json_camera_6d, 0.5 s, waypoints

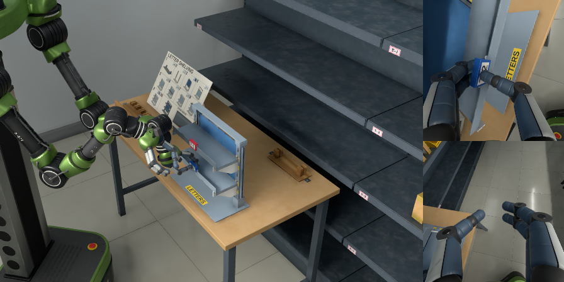R -137 88 1707, 57 82 -5, -66 43 -61, 29, tips 0 -23 145, 12 23 146, -12 22 147. L -86 116 2059, 67 52 53, -55 83 -11, 3, tips 0 -13 133, 12 -33 149, -12 -33 149. Base. Camera 1421, 0 -82 -57
{"right": {"position": [-0.137, 0.088, 1.707], "rotation": [0.482, -0.385, -0.787, -0.662, 0.428, -0.615], "gripper": 0.029, "thumb": [0.000, -0.023, 0.145], "index": [0.012, 0.023, 0.146], "middle": [-0.012, 0.022, 0.147]}, "left": {"position": [-0.086, 0.116, 2.059], "rotation": [0.495, 0.217, -0.841, -0.551, 0.827, -0.110], "gripper": 0.003, "thumb": [0.000, -0.013, 0.133], "index": [0.012, -0.033, 0.149], "middle": [-0.012, -0.033, 0.149]}, "base": [0.000, 0.000, 0.000]}

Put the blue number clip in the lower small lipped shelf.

{"right": {"position": [-0.137, 0.087, 1.707], "rotation": [0.482, -0.385, -0.787, -0.662, 0.428, -0.615], "gripper": 0.029, "thumb": [0.000, -0.023, 0.145], "index": [0.012, 0.023, 0.146], "middle": [-0.012, 0.022, 0.147]}, "left": {"position": [-0.085, 0.118, 2.061], "rotation": [0.518, 0.208, -0.830, -0.594, 0.785, -0.174], "gripper": 0.000, "thumb": [0.000, -0.016, 0.126], "index": [0.012, -0.019, 0.147], "middle": [-0.012, -0.018, 0.146]}, "base": [0.000, 0.000, 0.000]}
